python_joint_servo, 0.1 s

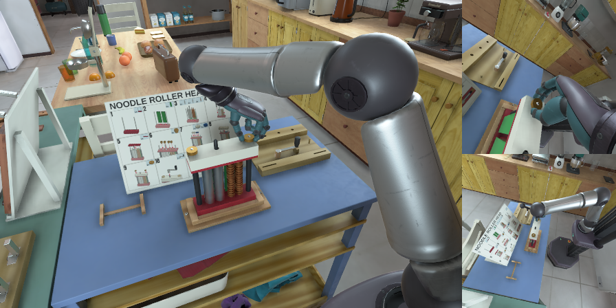R joints -33 33 -10 68 -25 100 123, 534 128 241, 0 -1 -100, -17 -99 1, 19, tips 16 30 124, 24 64 125, 6 65 125, -10 41 57, -22 41 52. Torso joints 606. Base. Camera -16 361 645, 75 -25 -61, -34 -94 -3
arm.servo_j([-0.580, 0.577, -0.179, 1.190, -0.445, 1.746, 2.154])
arm.gripper.move(0.019)
arm.move_thumb(0.016, 0.030, 0.124)
arm.move_index(0.024, 0.064, 0.125)
arm.move_middle(0.006, 0.065, 0.125)
arm.move_ring(-0.010, 0.041, 0.057)
arm.move_little(-0.022, 0.041, 0.052)
torso.move(0.606)
base.move(0.000, 0.000, 0.000)

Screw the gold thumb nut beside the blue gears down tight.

arm.servo_j([-0.564, 0.626, -0.200, 1.112, -0.376, 1.844, 2.247])
arm.gripper.move(0.004)
arm.move_thumb(0.017, 0.053, 0.116)
arm.move_index(0.022, 0.053, 0.122)
arm.move_middle(0.006, 0.053, 0.120)
arm.move_little(-0.021, 0.042, 0.051)
base.move(0.000, 0.000, 0.001)
